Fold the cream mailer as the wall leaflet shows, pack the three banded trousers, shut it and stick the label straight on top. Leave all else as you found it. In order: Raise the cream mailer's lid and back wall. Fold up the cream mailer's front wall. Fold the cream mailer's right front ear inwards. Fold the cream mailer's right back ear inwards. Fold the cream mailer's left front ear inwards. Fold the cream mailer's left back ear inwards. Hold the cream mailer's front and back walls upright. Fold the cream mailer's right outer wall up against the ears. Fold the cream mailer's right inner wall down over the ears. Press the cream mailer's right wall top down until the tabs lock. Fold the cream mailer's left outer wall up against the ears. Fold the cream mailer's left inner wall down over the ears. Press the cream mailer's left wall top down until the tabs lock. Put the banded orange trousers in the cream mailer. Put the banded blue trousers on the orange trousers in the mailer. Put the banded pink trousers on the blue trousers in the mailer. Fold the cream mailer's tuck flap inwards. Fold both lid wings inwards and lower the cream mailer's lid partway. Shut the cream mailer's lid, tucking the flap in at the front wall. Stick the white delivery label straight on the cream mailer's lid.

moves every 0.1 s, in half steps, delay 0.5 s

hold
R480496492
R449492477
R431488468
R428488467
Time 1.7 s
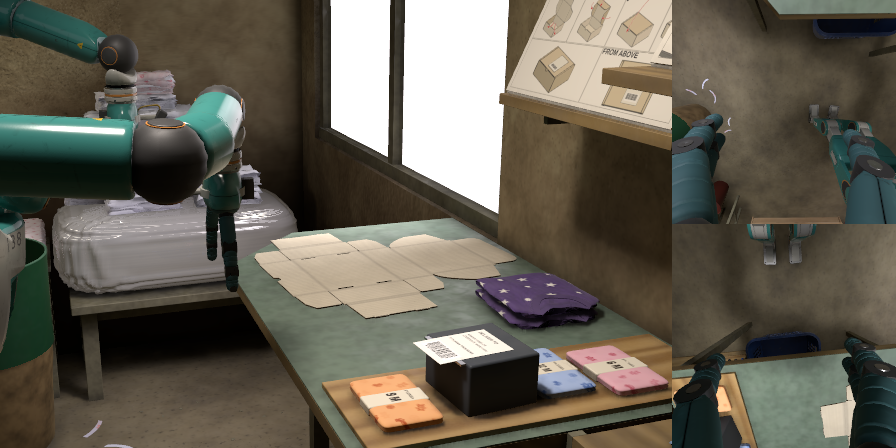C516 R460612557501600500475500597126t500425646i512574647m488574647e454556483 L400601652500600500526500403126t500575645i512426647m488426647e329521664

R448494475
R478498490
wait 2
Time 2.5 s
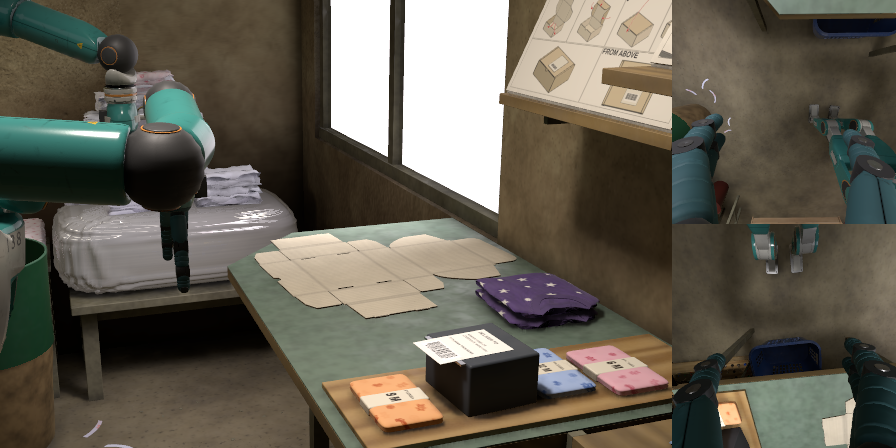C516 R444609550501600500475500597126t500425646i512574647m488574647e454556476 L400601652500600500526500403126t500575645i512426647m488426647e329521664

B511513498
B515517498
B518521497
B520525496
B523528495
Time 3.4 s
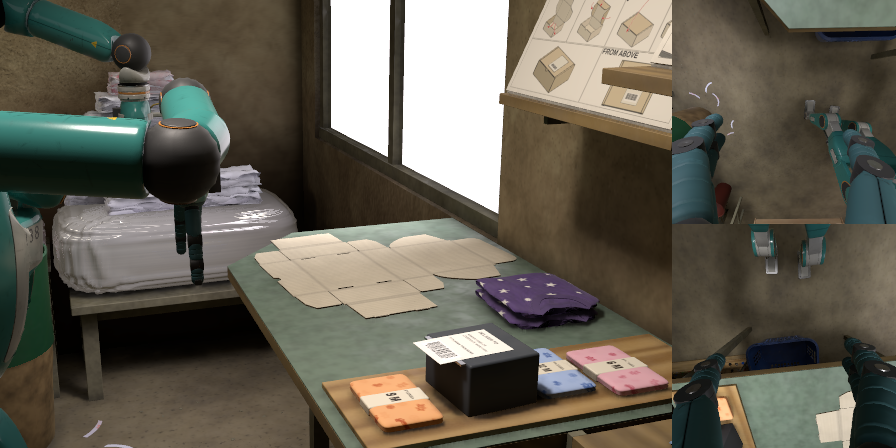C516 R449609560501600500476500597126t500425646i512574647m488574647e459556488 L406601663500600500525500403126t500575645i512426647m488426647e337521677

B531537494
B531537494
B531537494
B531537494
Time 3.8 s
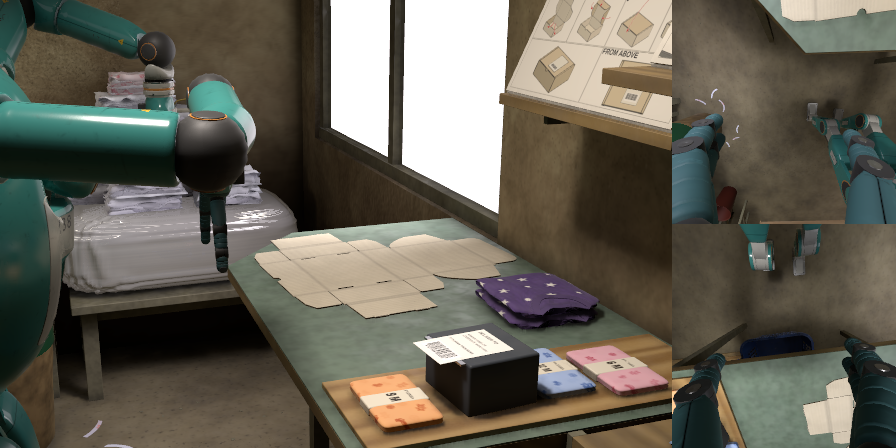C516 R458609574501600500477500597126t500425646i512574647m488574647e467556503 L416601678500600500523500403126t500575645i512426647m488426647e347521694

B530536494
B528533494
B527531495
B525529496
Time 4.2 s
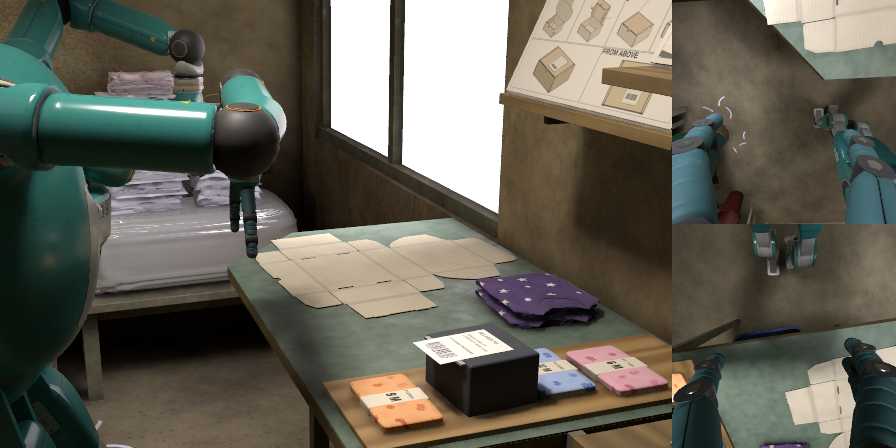C516 R467609592501600500479500598126t500425646i512574647m488574647e475556520 L428601696500600500521500402126t500575645i512426647m488426647e359521713

B522526496
B519523496
B516519497
B513515497
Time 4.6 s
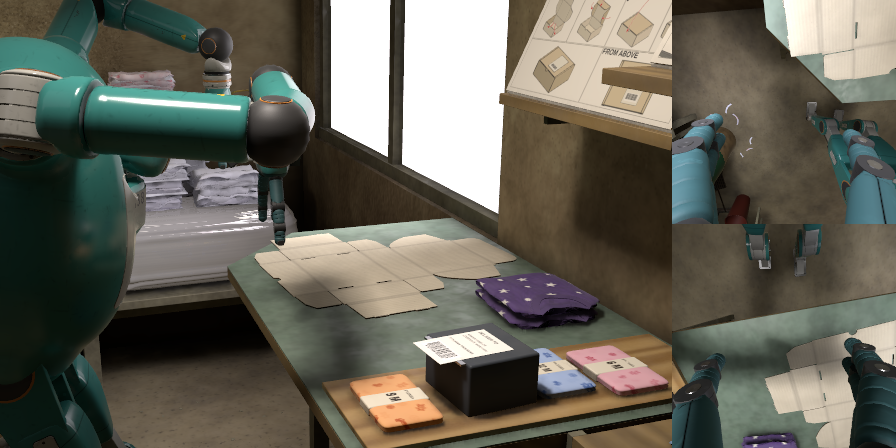C516 R477609608501600500481500598126t500425646i512574647m488574647e483556536 L439601713499600500519500402126t500575645i512426647m488426647e371521731

B509511498
B505507499
hold
hold
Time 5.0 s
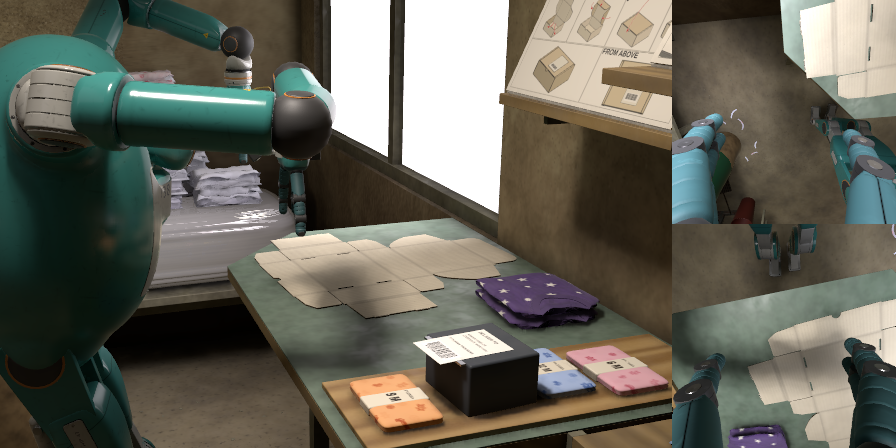C516 R484609620501600500482500598126t500425646i512574647m488574647e489556547 L448601725499600500518500402126t500575645i512426647m488426647e379521743

hold
hold
hold
hold
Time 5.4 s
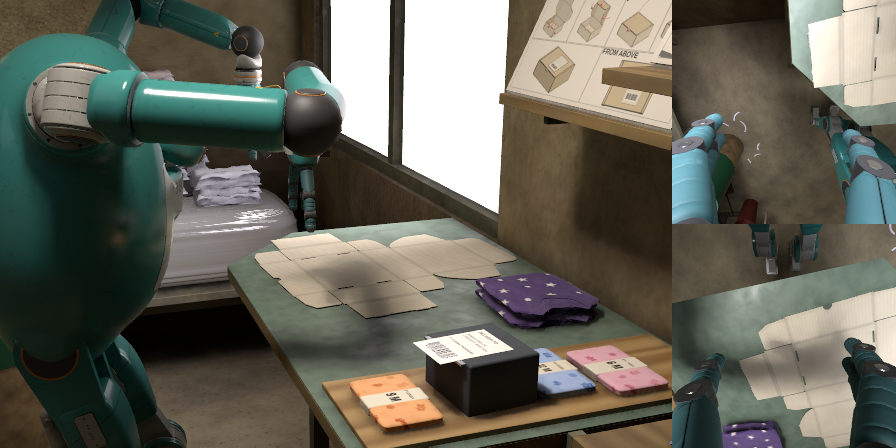C516 R487609624501600500483500598126t500425646i512574647m488574647e491556550 L451601730499600500518500402126t500575645i512426647m488426647e382521746

hold
hold
R500508500500500502500 L500508500500500502500e504506501
R500526500499500504500e513540504 L502524500499500504500e515496495
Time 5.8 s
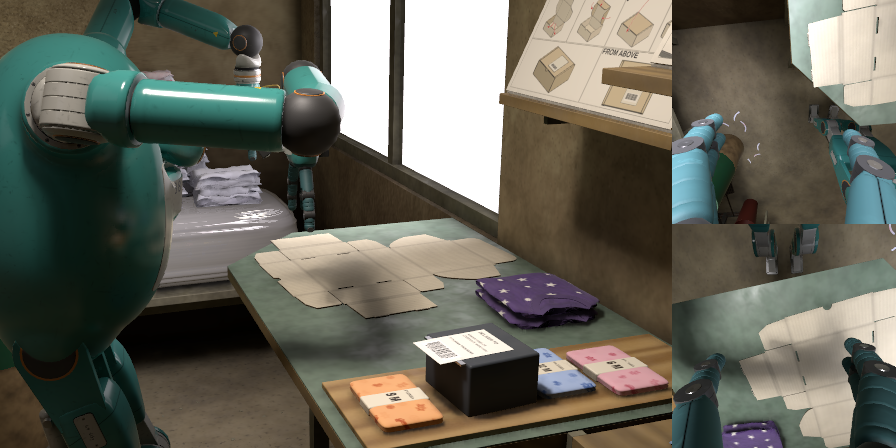C516 R487609623501600500483500598126t500425646i512574647m488574647e491556550 L451601729500600500518500402126t500575645i512426647m488426647e382521746

R500544500499500504500e525572505 L502544500499500504500e532472476
R498554500e532584506 L506552499e536468467
R500554498e530580507 L504554499500500500500e530482468
R500540500e526566507 L500542500e520494468
R500534500e524562508 L498536500e512502469
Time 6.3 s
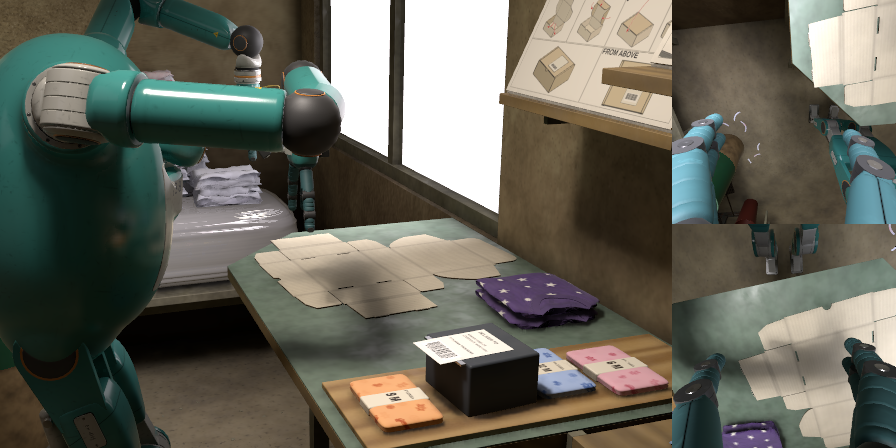C516 R487611624500600500483500598126t500425646i512574647m488574647e492560550 L450602729498600500518500402126t500575645i512426647m488426647e383521746

R500534500e520560508 L500536500502500498500e507512474
R502534500500500498500e518556509 L500536500502500498500e504518479
R502530500e516550509 L500530500500500498500e500522480
R500526502500500498500e516548509 L500528500500500498500e494526481
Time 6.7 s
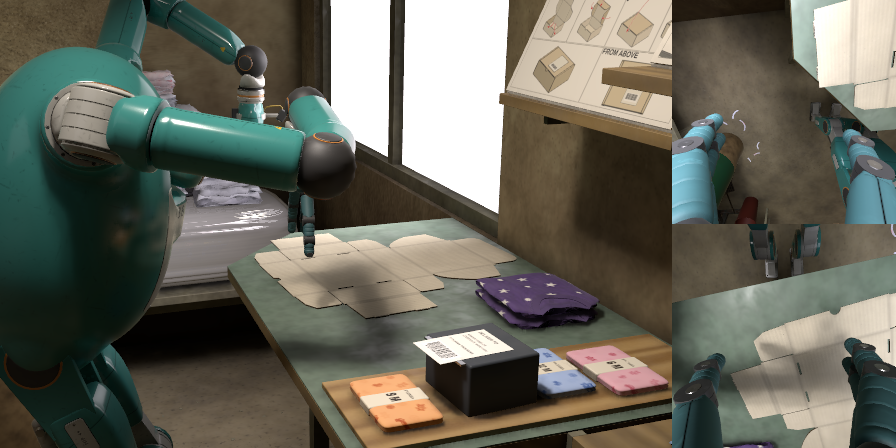C516 R486623623498600499483500598126t500425646i512574647m488574647e498578551 L451615729496600499518500402126t500575645i512426647m488426647e390518740

R500518500500500498500e514542511 L500520500500500498500e490526481
R502504500502500498500e507520507 L502504502500500498500e488516490
Le494504499
hold
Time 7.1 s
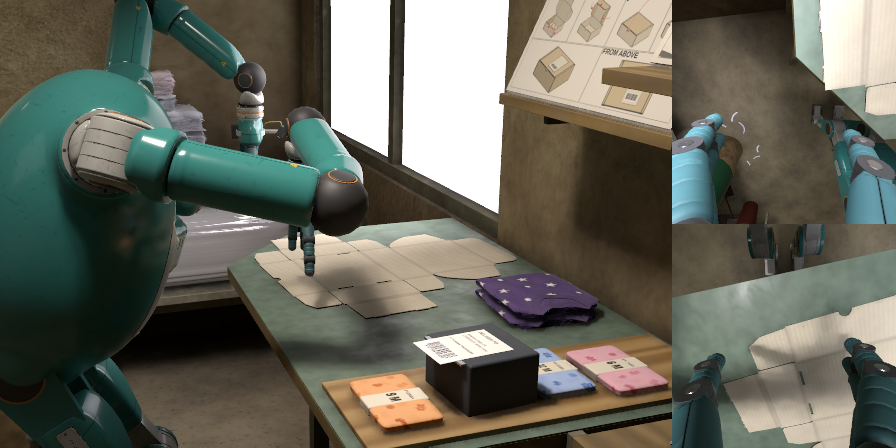C516 R487631623499600500483500598126t500425646i512574647m488574647e502591553 L451622729498600500518500402126t500575645i512426647m488426647e391521735

R498504500498500500500 L500504500500500500500
L500504500
hold
R502502502502500500500
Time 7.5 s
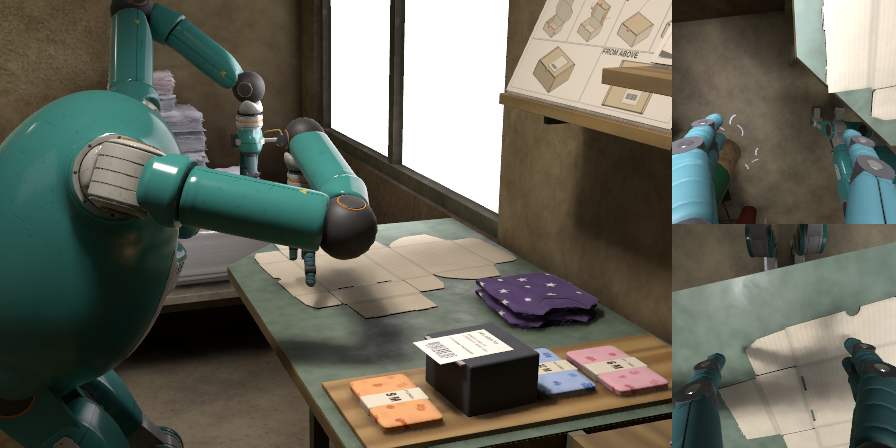C516 R487633624501600500483500598126t500425646i512574647m488574647e504596554 L451625729500600500518500402126t500575645i512426647m488426647e389525732

R506502509504502499500
R512502518507504497500
R520504529511506492500
R525502536514508489500e501496506
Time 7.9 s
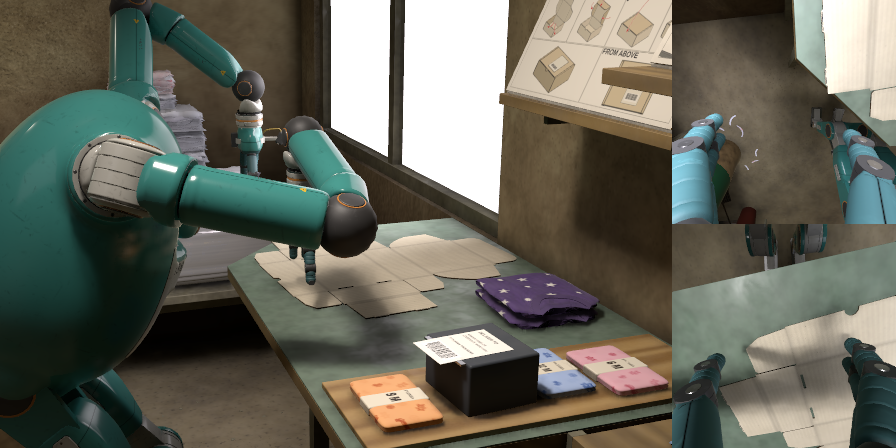C516 R487633624501600500483500598126t500425646i512574647m488574647e504595555 L451625729500600500518500402126t500575645i512426647m488426647e389525732

R533500545518510488500e501492506
R542498551522510486500e502494508
R550494560525510483500e502494510 L500500500
R558490566528512478500e502494512
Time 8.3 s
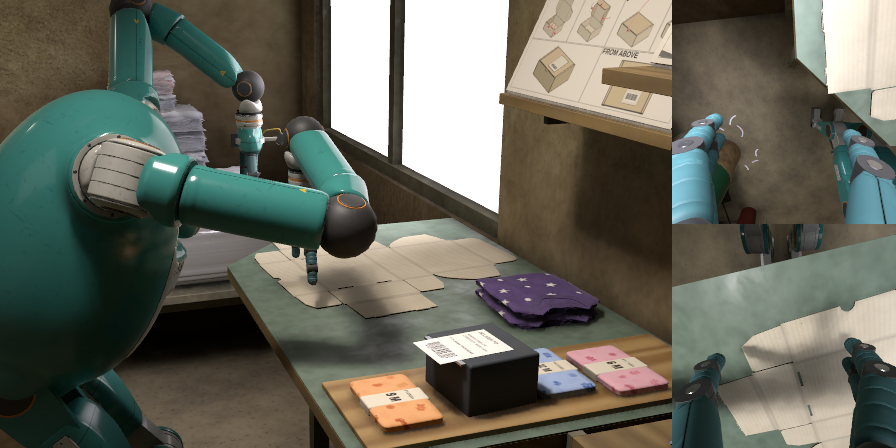C516 R489633627503600504484497599126t500425646i512574647m488574647e504596555 L451625729500600500518500402126t500575645i512426647m488426647e389525732

R563484571530510476500e501492514
R570476576534508473500e501492514
R576466579537508469500e501492514
R578458579538504464500e501492514
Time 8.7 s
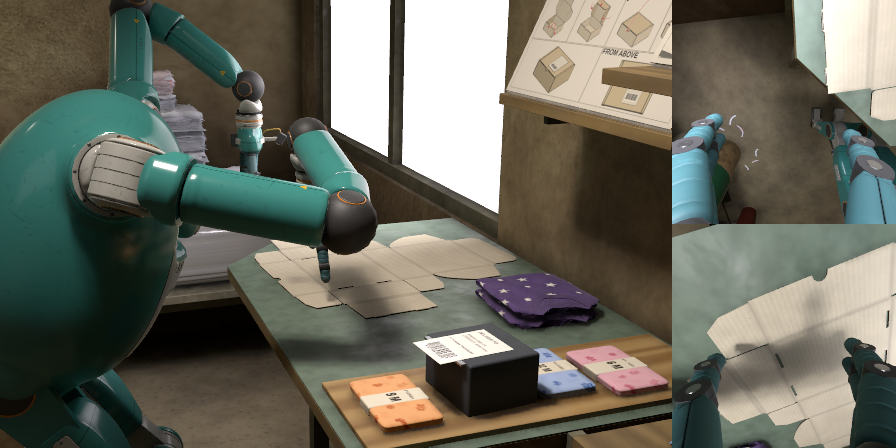C516 R497633637514598517491484598126t500425646i512574647m488574647e505594557 L451625729500600500518500402126t500575645i512426647m488426647e389525732

R578444579537500460500e501490516
R574434577539498458500e501490518
R568426577538492454500e501490518
R559420574535488450500e501488516
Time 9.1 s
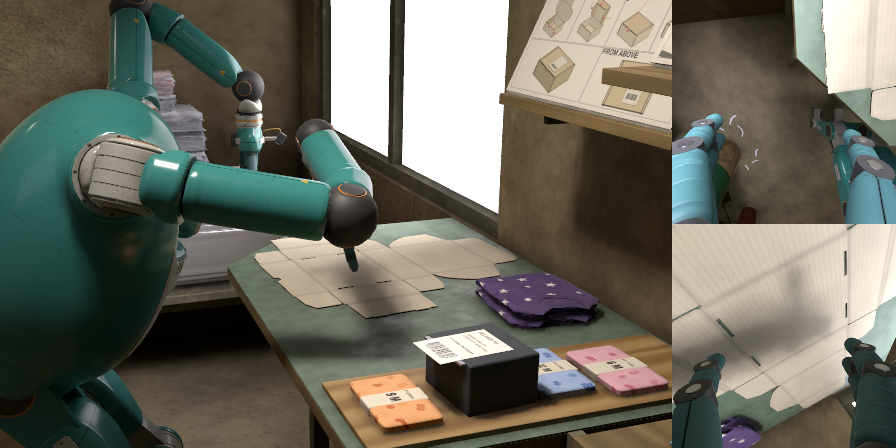C516 R512628654533587537493463593126t500425646i512574647m488574647e505592561 L451625729500600500518500402126t500575645i512426647m488426647e389525732

R547414573533482447500e500490520
R530412570528478446500e500490520
R513416567522474443500e498490521
R496422564515468440500e498490521
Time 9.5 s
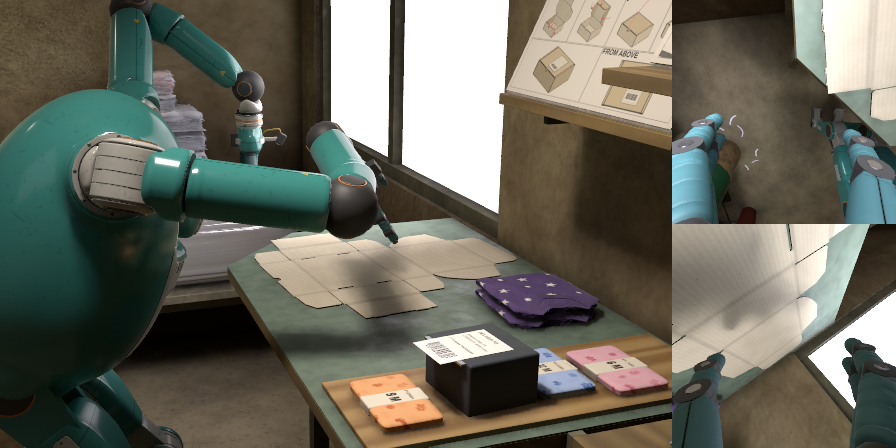C516 R530615672555560558478443579126t500425646i512574647m488574647e505590565 L451625729500600500518500402126t500575645i512426647m488426647e389525732

R481436561509464439500e498488521
R468456557501462441500e498488521
R457472553493462442500e498488521
R452498548485462442500e496488523
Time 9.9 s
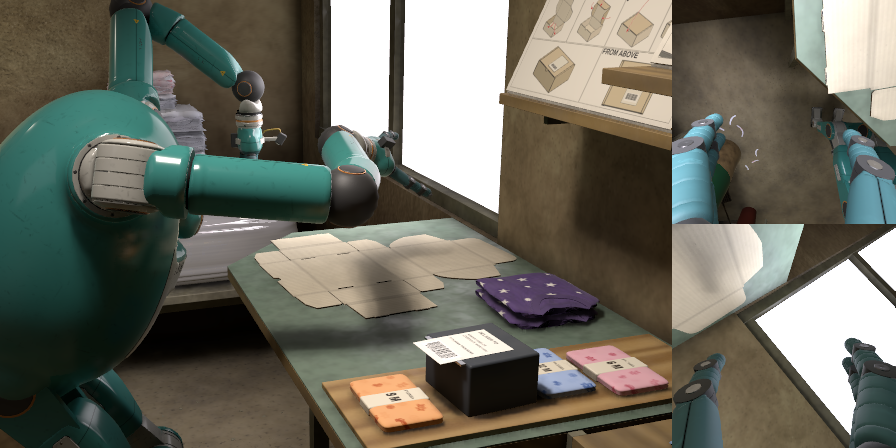C516 R539595688561522576445443561126t500425646i512574647m488574647e505587570 L451625729500600500518500402126t500575645i512426647m488426647e389525732

R453518542478462441500e496486521
R457538533471464443500e496486521
R468562522463466446500
R480570514458472449500
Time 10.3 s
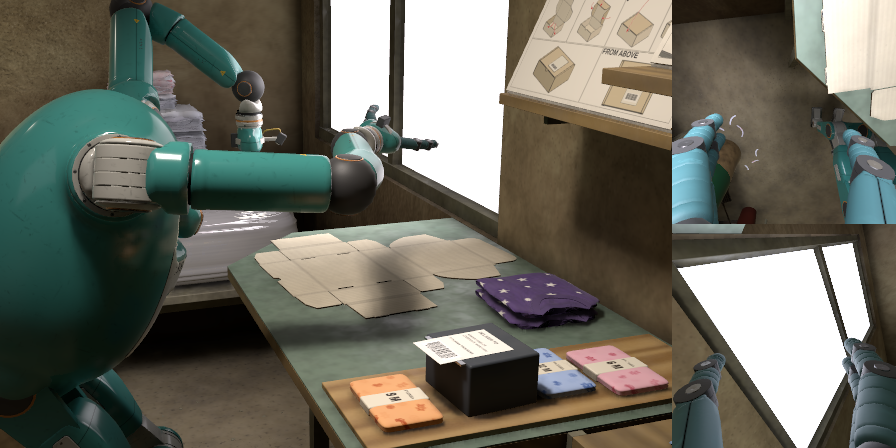C516 R533582702541495591411474539126t500425646i512574647m488574647e505583575 L451625729500600500518500402126t500575645i512426647m488426647e389525732

R494574503454478452500e496476521
R511562494455482456500e496478519
R530554484454490460500e495474517
R543536480456498464500e493466518
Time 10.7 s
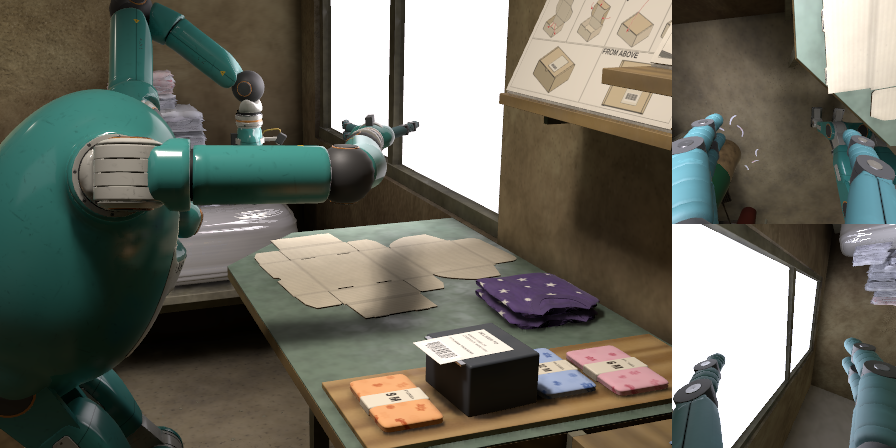C516 R523588710513502599403521512126t500425646i512574647m488574647e504581579 L451625729500600500518500402126t500575645i512426647m488426647e389525732

R554528473457504466500e493468518
R561520468459508467500e493470516
R567512465462512471500e493474516
R570502462466516472500e492474514
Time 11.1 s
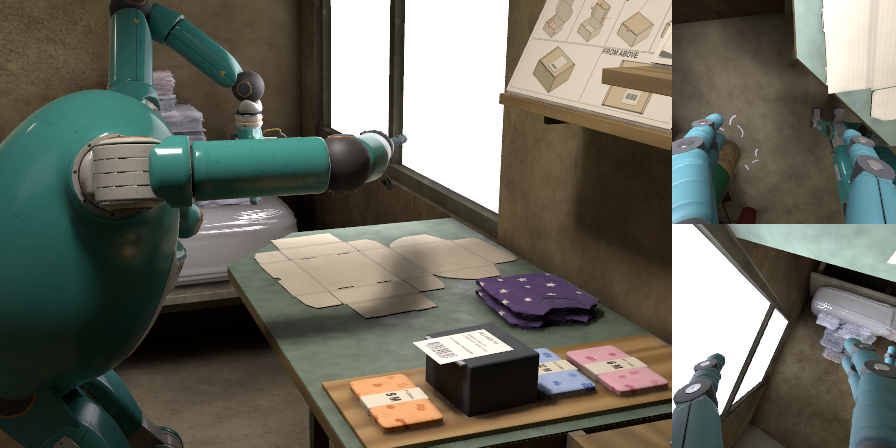C516 R523604710503533594416553485126t500425646i512574647m488574647e503576583 L451625729500600500518500402126t500575645i512426647m488426647e389525732

R567498459468518473500e494480511
R565486459473520475500e494480511
R560486462477520476500e494482511
R554480465479518477500e492480510
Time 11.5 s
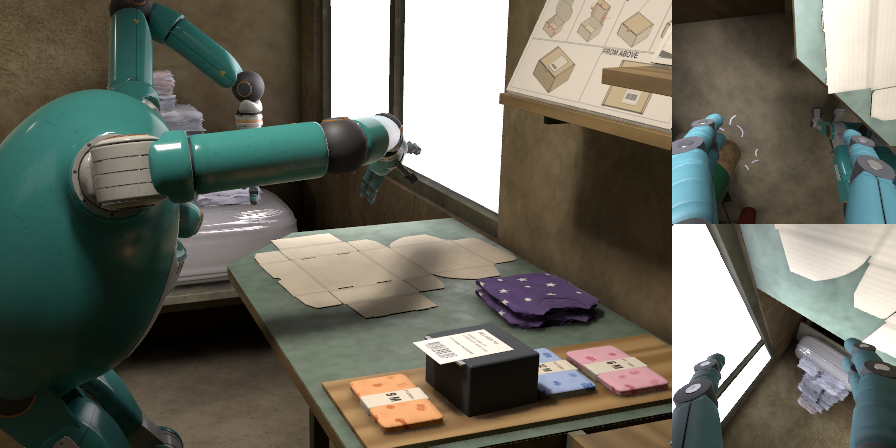C516 R535610703518558579431565469126t500425646i512574647m488574647e501570587 L451625729500600500518500402126t500575645i512426647m488426647e389525732

R547480467482516481500e494484509
R539480470487516484500e495488505
R530484476491512487500e499492506
R521486484494510491500e497490505
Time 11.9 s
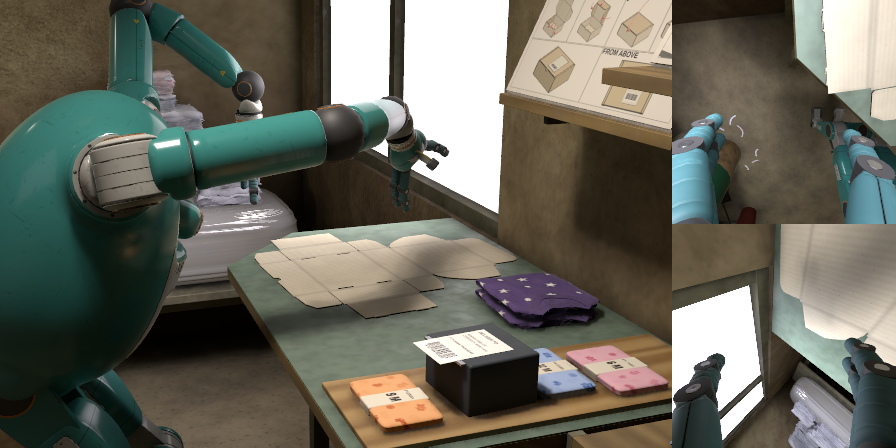C516 R551609694541568561439570462126t500425646i512574647m488574647e500566589 L451625729500600500518500402126t500575645i512426647m488426647e389525732

R514492489495506495500e497494505
R507494495e500502502
Re502504500
hold
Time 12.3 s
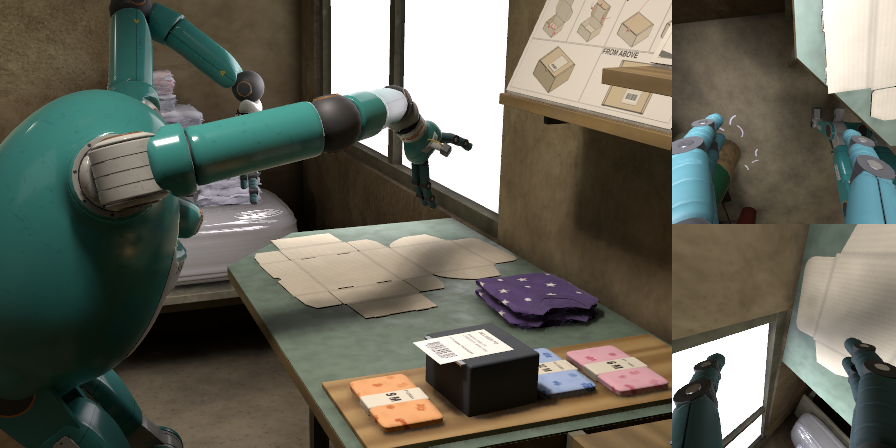C516 R561604686556568547444573461126t500425646i512574647m488574647e499563590 L451625729500600500518500402126t500575645i512426647m488426647e389525732

hold
hold
hold
hold
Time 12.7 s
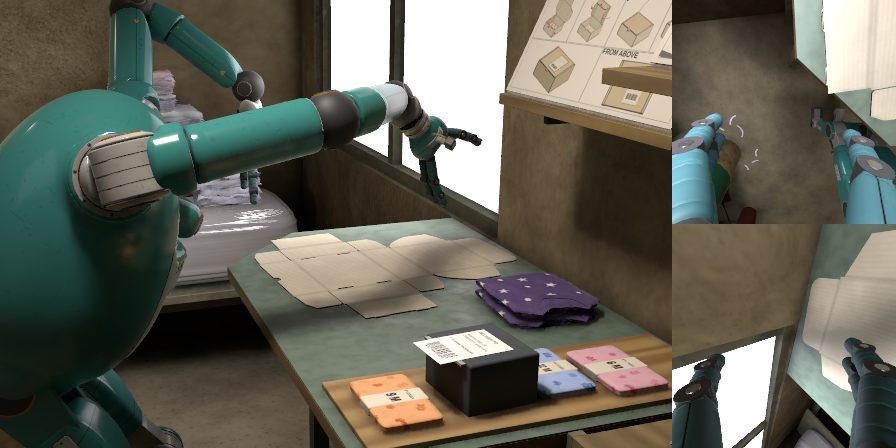C516 R564602684560567543446574461126t500425646i512574647m488574647e499563591 L451625729500600500518500402126t500575645i512426647m488426647e389525732

L502500500500498500500
L504500501500494498500
L509500504498488498500e498508509
L514498508497482496500e497514515
L520498508495476495500e497516517
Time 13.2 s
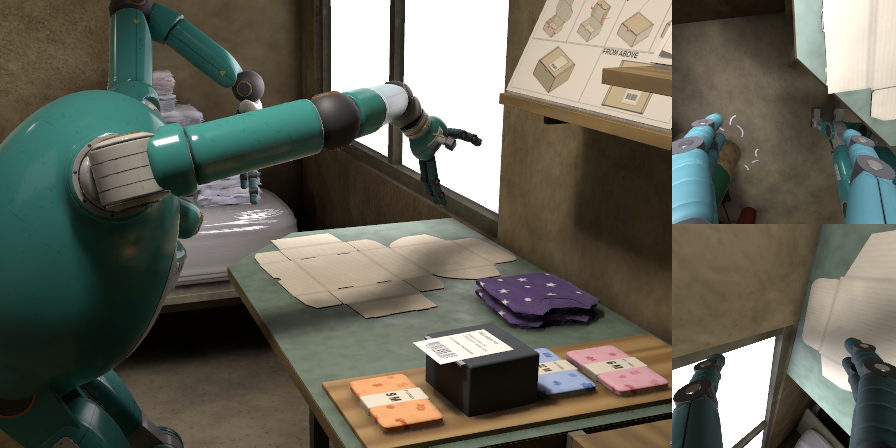C516 R564603684560567544446574461126t500425646i512574647m488574647e499562590 L451625729500600500518500402126t500575645i512426647m488426647e389525732

L524498510493472493500e499518516
L529496513493466493500e499522518
L533496514491460494500e500526522
L538496515489454494500e503530524
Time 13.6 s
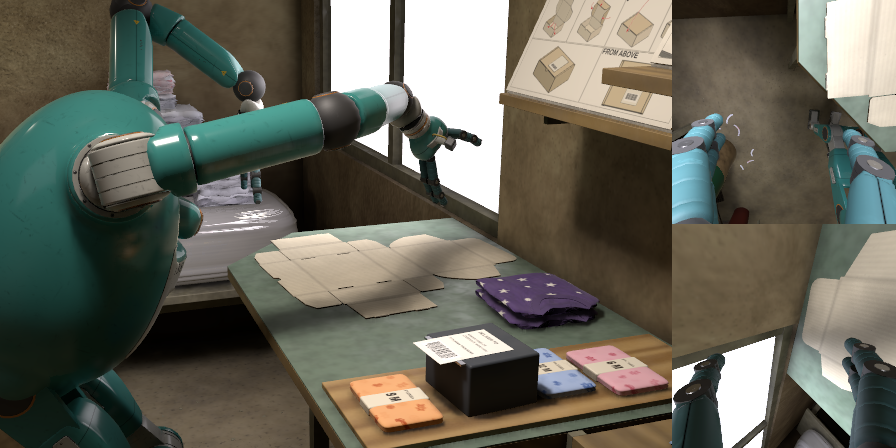C516 R564603684560567544446574461126t500425646i512574647m488574647e499562590 L453625730501600498526498404126t500575645i512426647m488426647e389526734

L540496515487450494500e505532526
L541496514485446495500e505534526
L548496515481442496500e509538527
L550498517479440496500e513542526
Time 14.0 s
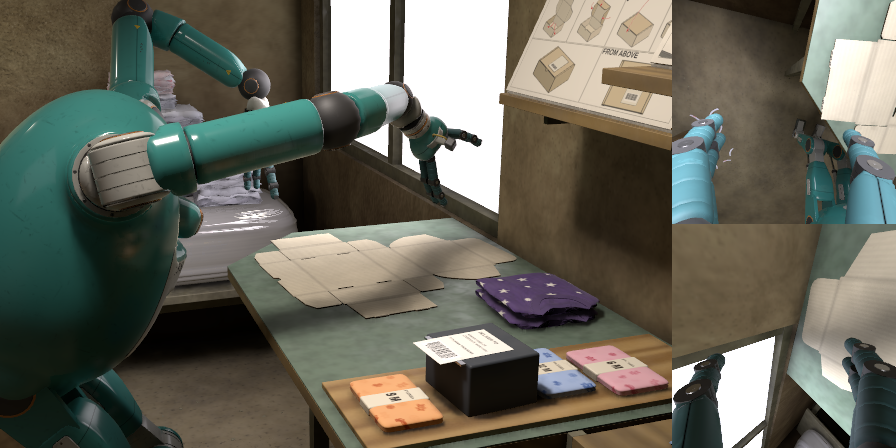C516 R564603684560567544446574461126t500425646i512574647m488574647e499562590 L459624733507600494550491414126t500575645i512426647m488426647e389531738

L552498516477438498500e517542525
L555498512476434501500e523544526
L559498509473434505500e529542525
L561498509471434508500e535542522
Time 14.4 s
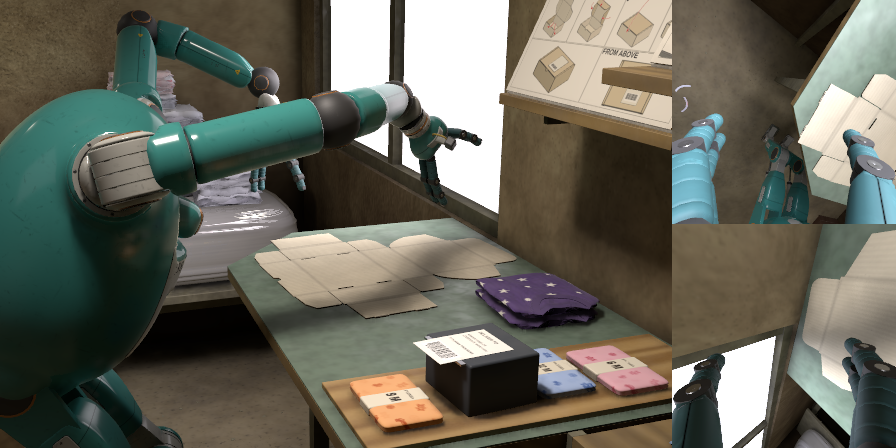C516 R564603684560567544446574461126t500425646i512574647m488574647e499562590 L469624736515598486579480443126t500575645i512426647m488426647e390539744

L562500506469432508500e536542518
L563498500467434510500
L563496498468434514500
L566496495468436516500
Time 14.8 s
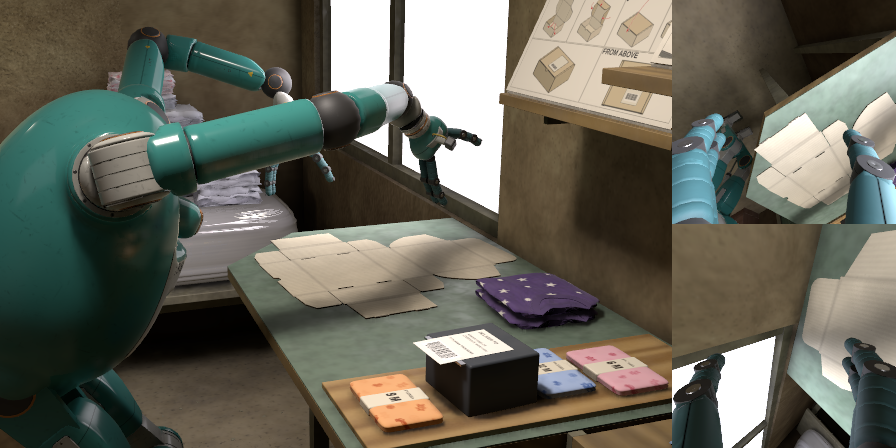C516 R564602684560567544446574461126t500425646i512574647m488574647e499562590 L481623739523595477596475491126t500575645i512426647m488426647e396549750

L565496490467438519500e554530504
L565494488467440521500e555522500
L566488483469442520500e554518496
L563492480470444522500e556518493
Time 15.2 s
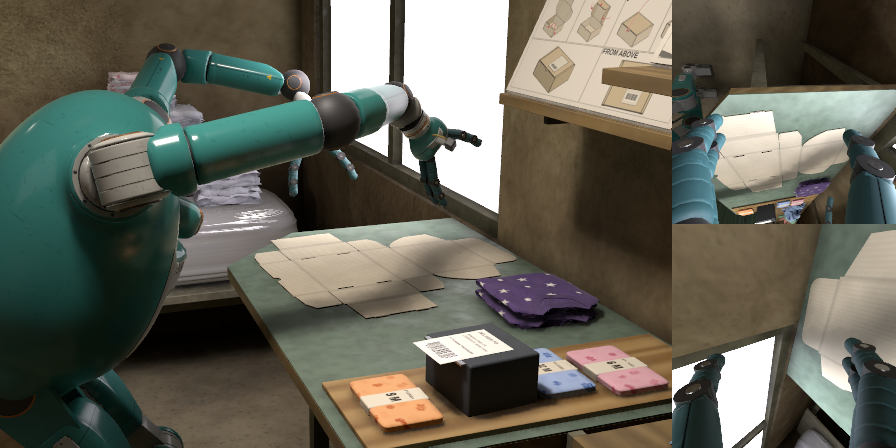C516 R564603684560567544446574461126t500425646i512574647m488574647e499562590 L495623739529590468589488545126t500575645i512426647m488426647e405558753

L563488478470446524500e557514489
L561486476472448524500
L556486473474452523500
L552482472476456523500
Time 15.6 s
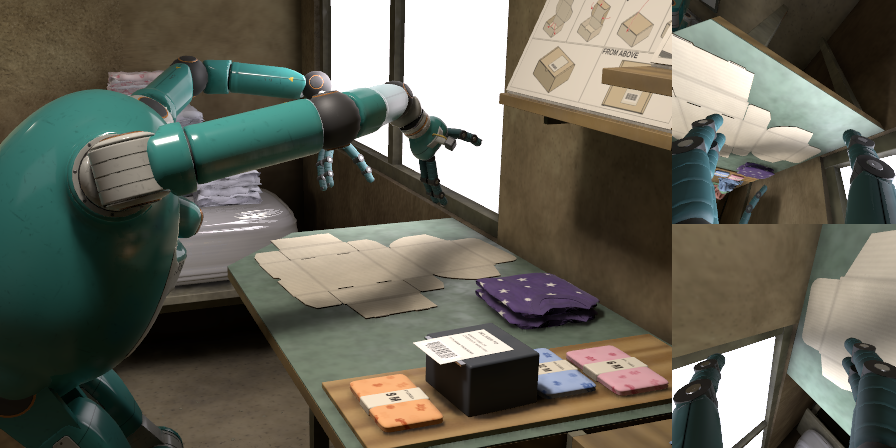C516 R564602684560567544446574461126t500425646i512574647m488574647e499562590 L510621736532586461559515579126t500575645i512426647m488426647e417564753

L550480472478458523500
L548480473480462522500e545492479
L544480473482466522500
L538480474485468519500
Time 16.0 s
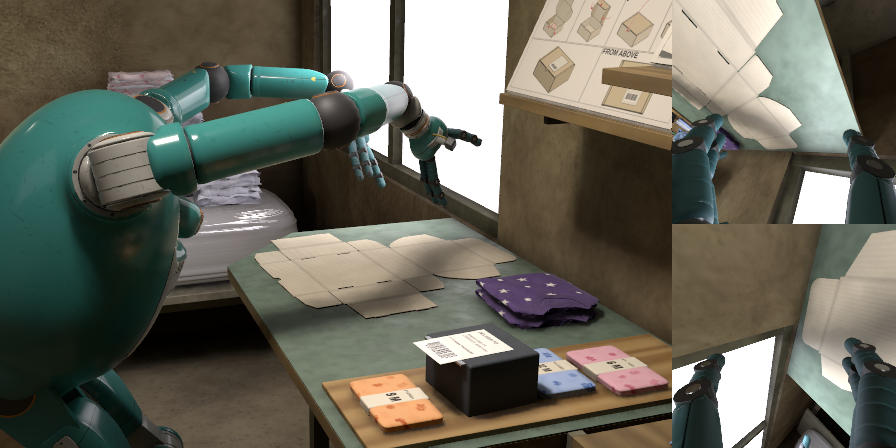C516 R564603684560567544446574461126t500425646i512574647m488574647e499562590 L524618731533583455520540589126t500575645i512426647m488426647e430567751

L532484476487472517500
L528482478489476514500
L525484481490478512500
L519486484492482510500
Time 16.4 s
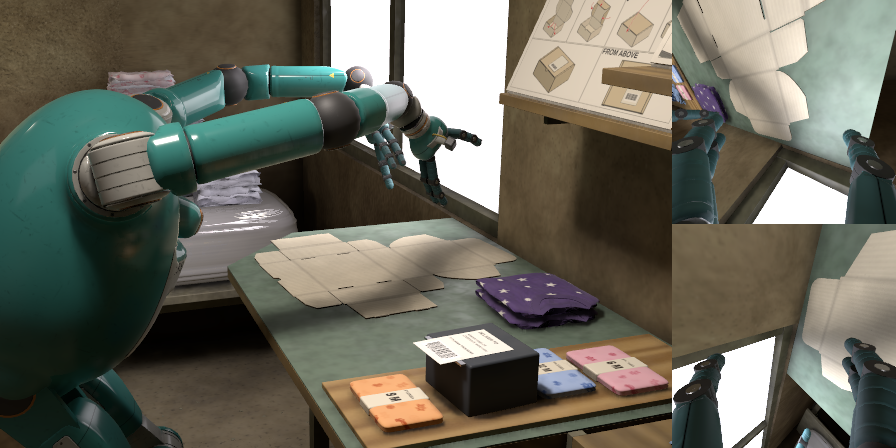C516 R564602684560567544446574461126t500425646i512574647m488574647e499562591 L534613725532582452486554583126t500575645i512426647m488426647e441566746

L516490487494486509500
L513492491495490507500
L507494495498494502500
hold
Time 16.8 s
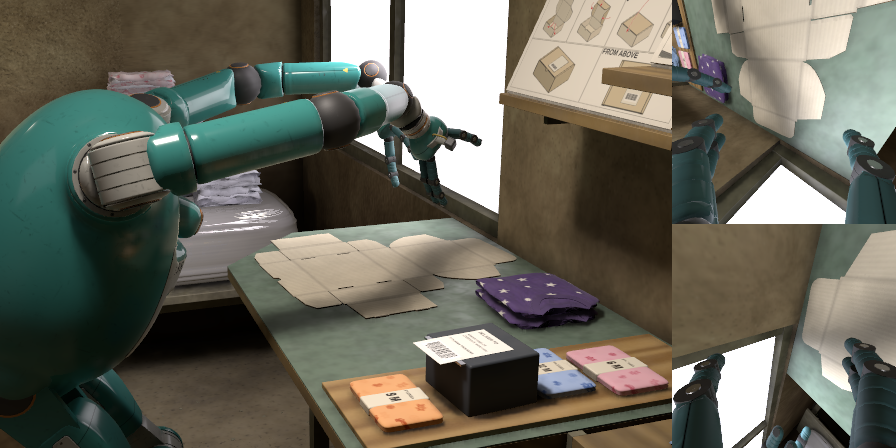C516 R564603684560567544446574461126t500425646i512574647m488574647e499562590 L541610720533581451464558573126t500575645i512426647m488426647e447565742

hold
L500500500500500500500
hold
Rt500501500i500499500m500499500 Lt500499500i500501500m500501500
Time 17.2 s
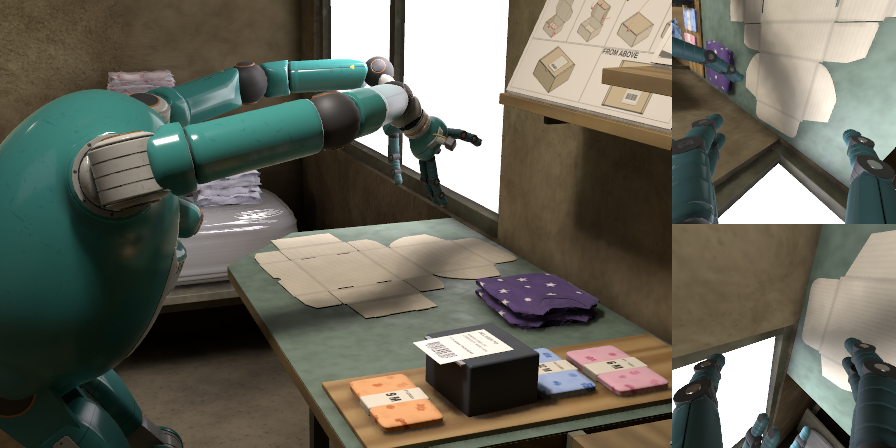C516 R564603684560567544446574461126t500425646i512574647m488574647e499562590 L543608718532581451456559568126t500575645i512426647m488426647e450565740

R500516498t500505500i500495500m500495500 L500508500t500495500i500505500m500505500
R499542496500502500500t500506500i500495500m500494500 L498520502t500494500i500506500m500506500
R499562494t500509500i500492500m500492500 L497530505t500493500i500501500m500501500
R498564492t500510503i500493502m500493502 L497530505t500489503i500508502m500508502
R498564492t500501500i500498500m500498500 L497530505t500498500i500504500m500504500
R498564492t500507499i500492499m500492499 L497530505t500493499i500511499m500511499
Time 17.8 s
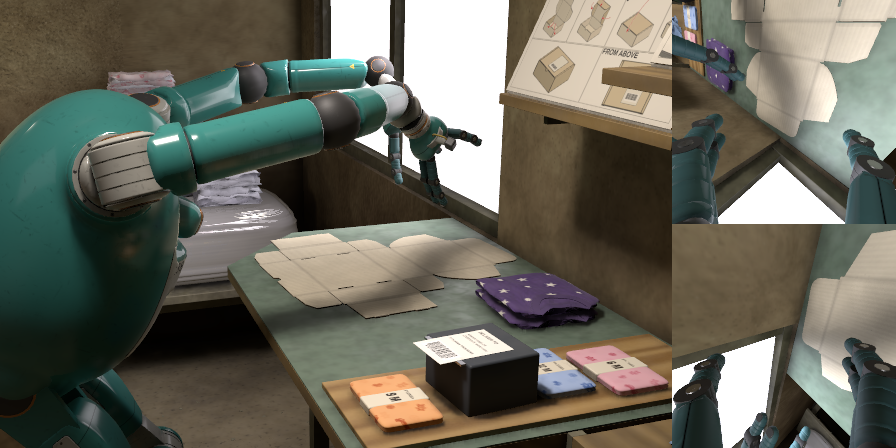C516 R564603684560567544446574461126t500426646i512573647m488573647e499563590 L543608718533581451455559568126t500574646i512427647m488427647e450565740

R498564492t500506498i500492499m500492499 L499530504t500494498i500509499m500509499
R498560492t500508499i500491499m500491499 L499530504t500493499i500510499m500510499
R499544494t500507500i500496500m500496500 L497530505t500494500i500511500m500511500
R500520498t500507500i500496500m500496500 L497530505t500494500i500505500m500505500
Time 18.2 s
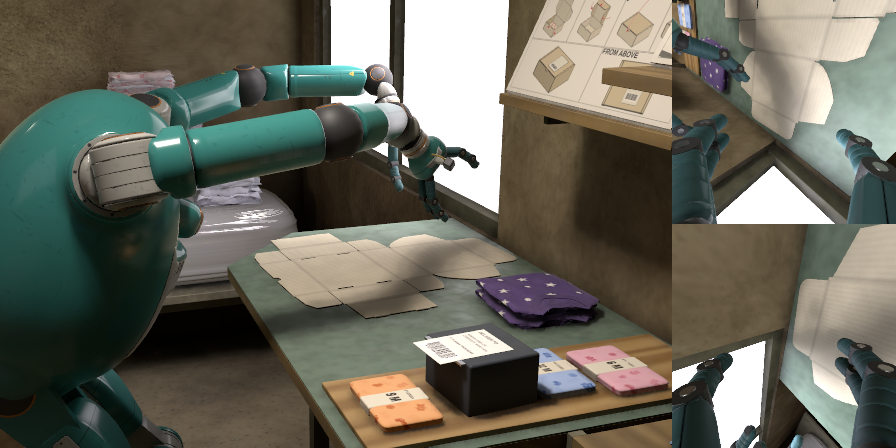C516 R563616683561567543445574461111t500436647i512564648m488564648e500569589 L543614719533581451456559568114t500564647i512433648m488433648e449568741

Ri500495500m500495500 L497530505t500493500i500511500m500511500
Rt500503500i500493500m500492500 L496530503t500493500i500506500m500506500
Rt500516500i500482500m500482500 L497530505t500492500i500512500m500512500
Rt500499500i500498500m500498500 L499528504t500492500i500506500m500506500
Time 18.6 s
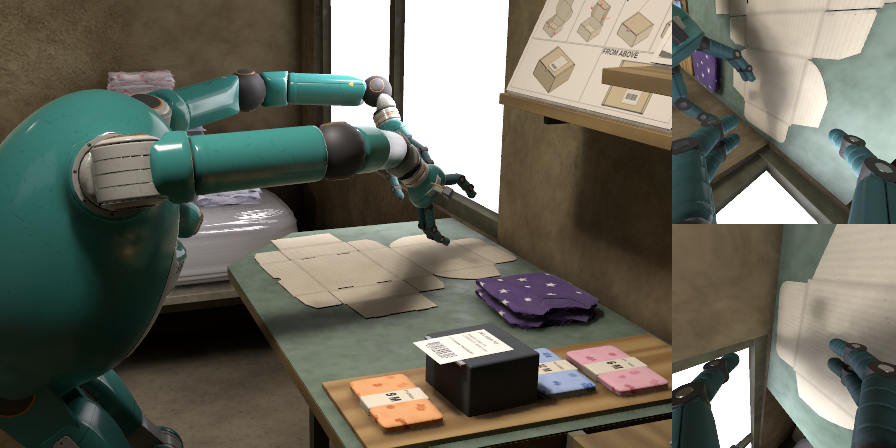C516 R563629681560567543445574461095t500443646i512555647m488555647e501576588 L542621719533581451456559568095t500557646i512445647m488445647e448570742

Rt500512499i500491500m500492500 L497530505t500492500i500512500m500512500
Rt500493500i500508500m500509500 L497530505t500493500i500511500m500511500
Rm500507500 L497530505t500491500i500512500m500512500
Rt500492500 L497530505t500489500i500505500m500505500
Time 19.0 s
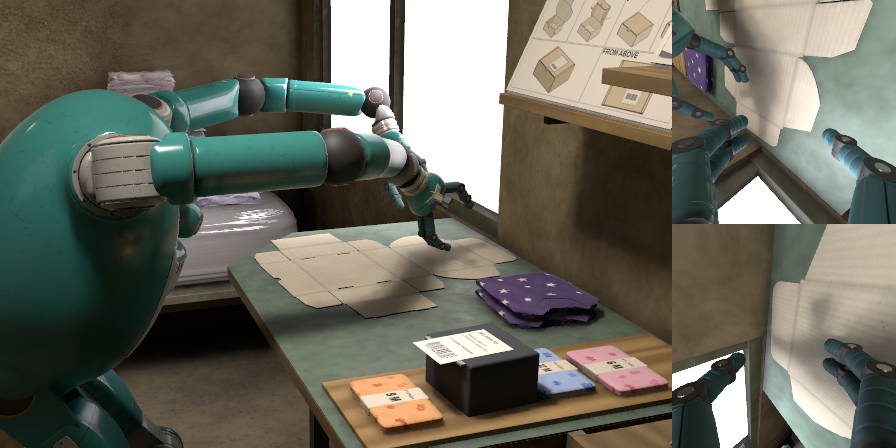C516 R563630681560567543445574461083t500449646i512549647m488549647e501576588 L541627720533581451456559568078t500550646i512455647m488455647e448573743

L499522504t500488500i500505500m500505500
Lt500495499i500505499m500505499
Lt500485495i500516496m500516496
Lt500495499i500503499m500503499
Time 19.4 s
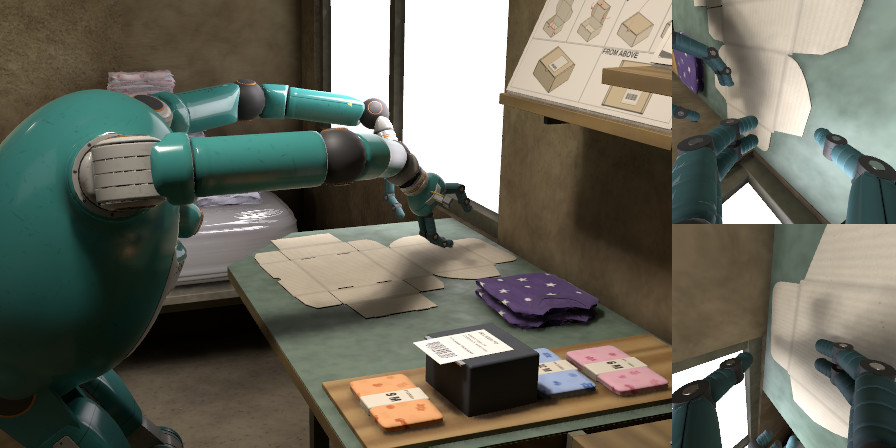C516 R563630681560567543445574461073t500455646i512545647m488545647e501576588 L541634721532581451456559568056t500540646i512467647m488467647e448576743

Lt500485496i500509498m500509498
R498514500 L498510498t500504502i500494502m500494502
R498538502 L495524497t500505502
R498548502 L495528495
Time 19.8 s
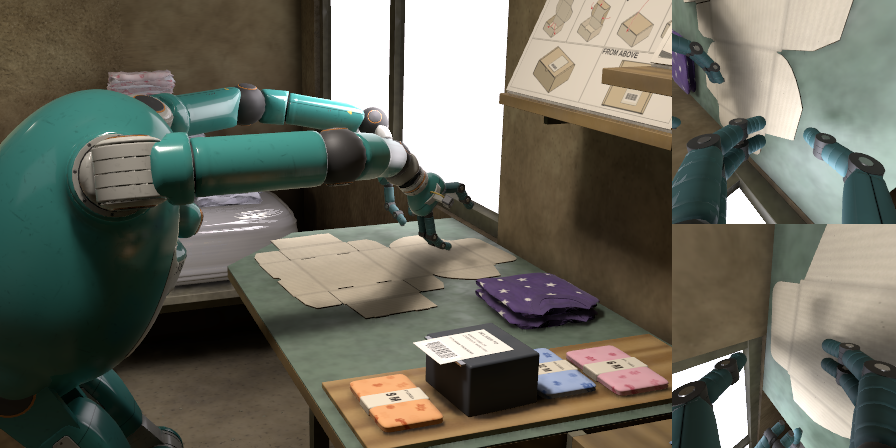C516 R563630681560567543445574461083t500449646i512550647m488550647e501576588 L540638722533581451456559568038t500529645i512474646m488474646e448577743

R500542502 L499524496
R500532500 L501520496
R502528500i500504500m500504500 L504520497
Ri500508500m500508500 L507514493498500500500e504500497
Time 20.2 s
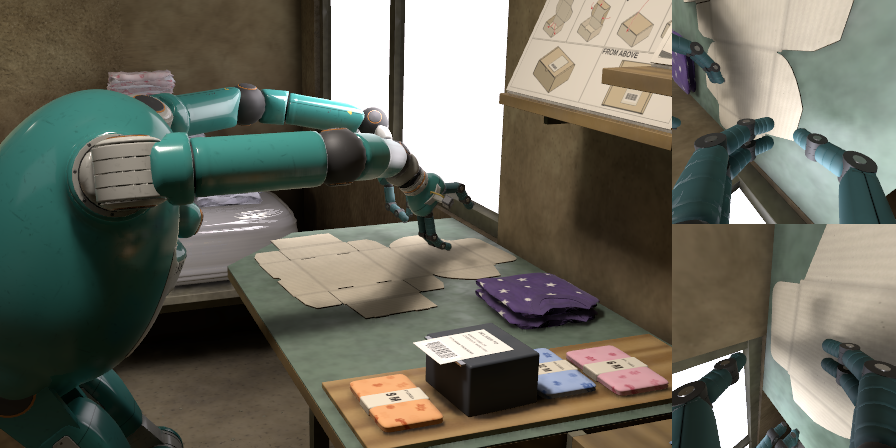C516 R563633681560567543445574461083t500449646i512550647m488550647e501579588 L540639722532581451456559568024t500521643i512480645m488480645e448578743

Ri500511500m500510500 L511510484495500497500t500502501
Ri500512500m500512500 L514508477495500497500
Ri500514500m500513500 L513508473t500505502
Ri500515500m500515500 L512504477496500501500t500506502
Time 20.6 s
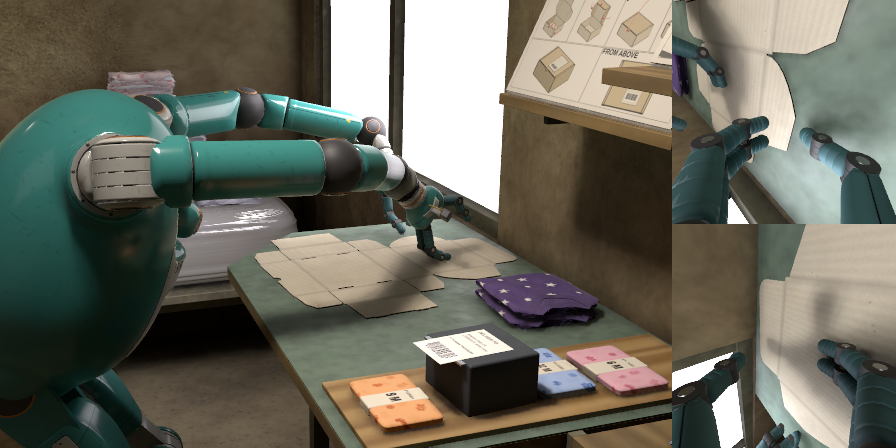C516 R562638681560567543445574461077t500449646i512543646m488543646e500581589 L539644720533581451456559568033t500525645i512476646m488476646e448580743

Ri500516500m500516500 L507500484496500499500t500506502
Ri500517500m500516500 L504498489493502497500
Ri500518499m500517499 L503494493489502494500
Ri500518499m500518499 L501488496486500492500
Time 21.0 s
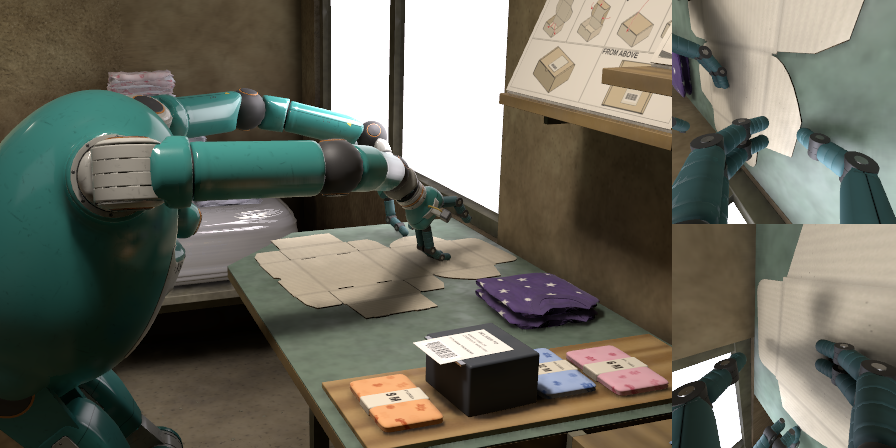C516 R562638681560568543445574461077t500449646i512543646m488543646e500581589 L541644717534579449457561566030t500522644i512475646m488475646e449580742

Ri500519499 L503480493487500494500t500497500
Ri500520498m500519498 L504476491t500495500
Ri500520498m500519498 L506476489496500499500t500493499
Ri500521498m500520498 L507478484t500491499
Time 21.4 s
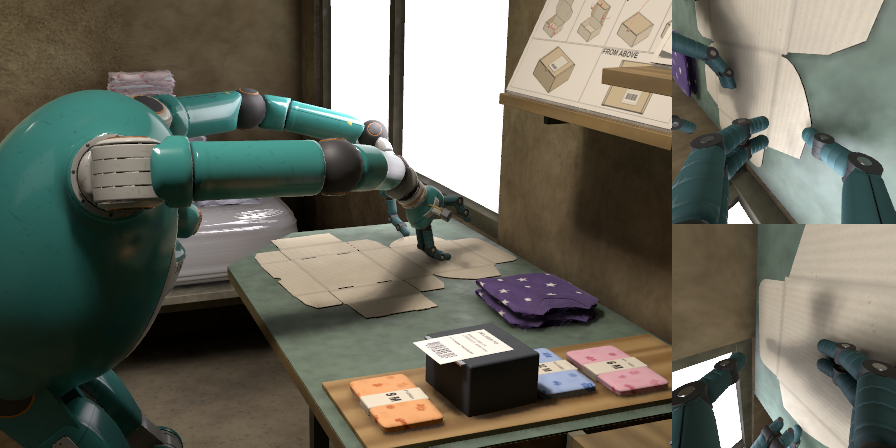C516 R563637681560568543445574461079t500449646i512545647m488545647e500581589 L542643716536577448458563565038t500530646i512475646m488475646e448581743

L509480482500502500500t500490498
Ri500521498m500520498 L509486482t500488498
Ri500521497 L509492484498500500500t500488498
Ri500522497m500520497 Lt500488498
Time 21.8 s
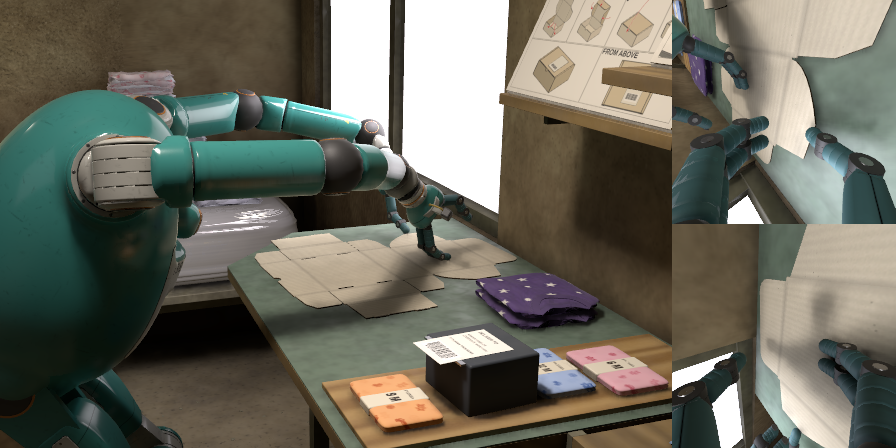C516 R563637681560567543445574461080t500449646i512546647m488547647e500581589 L542638716538573443460568561041t500533647i512475646m488475646e447580744

Rm500521497 Lt500489498
Lt500490498
Ri500522497
Rm500521497 L508506488
